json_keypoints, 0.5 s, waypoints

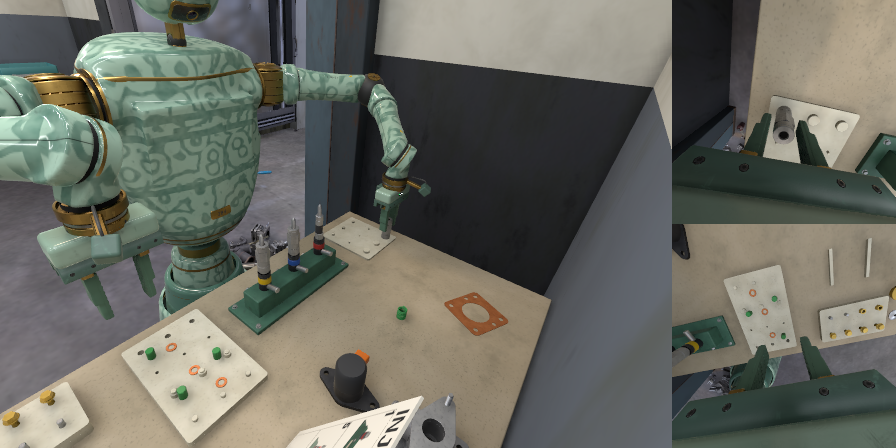R 428 -320 207, 0 0 -100, 1 -100 0, 45. L 469 336 53, 0 0 -100, 0 -100 0, 36. Base. Camera 843 -406 543, -52 68 -52, 77 63 6
{"right": {"points": [428.6, -319.5, 327.0, 428.2, -287.0, 207.0, 428.6, -352.0, 207.0]}, "left": {"points": [469.4, 335.4, 172.6, 468.9, 308.0, 52.5, 469.0, 363.8, 52.8]}, "base": [0.0, 0.0, 0.000]}

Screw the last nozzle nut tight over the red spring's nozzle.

{"right": {"points": [428.9, -319.6, 326.9, 428.3, -287.2, 206.9, 428.7, -352.2, 206.9]}, "left": {"points": [468.2, 335.5, 168.5, 468.8, 325.9, 48.5, 468.9, 345.9, 48.5]}, "base": [0.0, 0.1, 0.000]}
